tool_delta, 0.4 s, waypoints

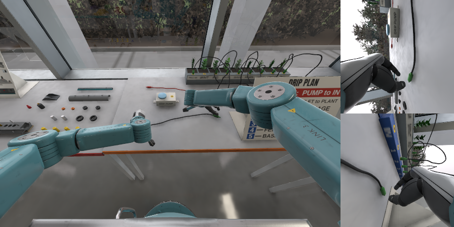R 260 506 444, 66 70 -26, 43 -8 90, 11, tips 15 28 125, 15 65 125, 6 44 75. L -195 507 372, -67 71 22, -24 8 -97, 10, tips 15 -29 124, 16 -65 125, 6 -44 74. Base. Head 0 50. Camera 554, 0 77 64, 100 0 0

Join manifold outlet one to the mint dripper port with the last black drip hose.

R529495528498500498501t501501500i500500500m500500500 L526501530497500496501t501501501i500500500m500500499
